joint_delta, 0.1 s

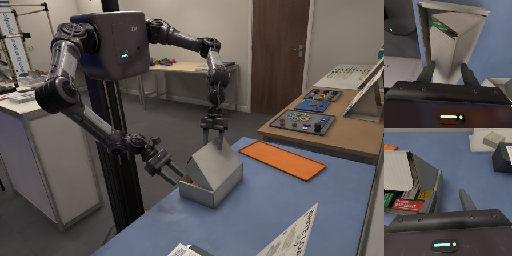R joints 55 44 -130 97 44 -44 -102, 467 -170 130, 81 13 -58, 16 -99 0, 50. L joints 69 27 -96 80 -55 -6 48, 504 36 182, 5 -31 -95, 100 0 5, 59. Torso joints 945. Base. Camera 1019 -807 675, -55 75 -38, 82 56 -7

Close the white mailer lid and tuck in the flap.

R491528569456370594532540 L499500500499503498499499 B500500500
